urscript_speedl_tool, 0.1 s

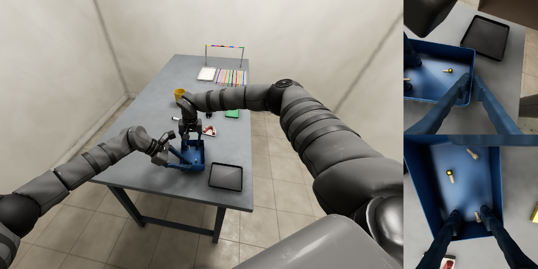R -50 610 542, 0 100 0, -100 0 -4, 38. L -58 588 413, 72 69 2, 3 0 -100, 1. Camera 630, 0 70 72, 100 0 0

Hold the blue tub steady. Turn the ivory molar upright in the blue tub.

speedl(in_tool([0.006, 0.005, 0.001, -0.05, 0.00, 0.00]), a=5) # right
rq_move(204) # right
speedl(in_tool([0.000, 0.000, 0.000, 0.00, 0.00, 0.00]), a=5) # left
rq_move(255) # left
